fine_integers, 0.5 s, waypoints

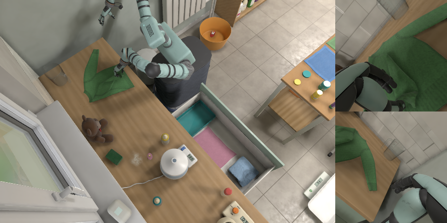R 369 -384 475, 0 0 -100, 100 0 0, 81, tips 13 -10 103, 18 89 104, 3 90 105. L 494 -73 300, 0 0 -100, -100 -3 0, 25, tips 13 -21 104, 18 -58 105, 3 -58 105. Base. Camera 732 912 1883, -20 -32 -93, -82 57 -1
36914,-38397,47463,-22196,-22190,-8,8060,1261,-1034,10330,1784,8897,10428,339,8961,10529,49396,-7306,29985,22487,-21916,-29,2453,1279,-2056,10395,1755,-5777,10508,340,-5762,10499,0,0,0

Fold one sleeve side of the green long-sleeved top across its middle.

36914,-38389,47470,-22202,-22194,19,8060,1258,-1031,10331,1784,8896,10429,337,8961,10529,49278,-5409,32835,18905,-25094,-60,2458,1274,-2070,10396,1755,-5755,10503,361,-5811,10526,12,-3,-1
